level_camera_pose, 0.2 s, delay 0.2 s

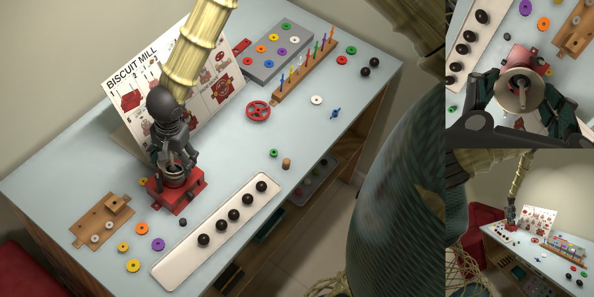R -125 1130 734, 0 100 0, -91 0 42, 83. Base. Camera 2062, 0 83 56, 100 0 0
R469782434500600500409500542083 B500500500

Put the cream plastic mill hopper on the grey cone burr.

R468783433500600499409500542073
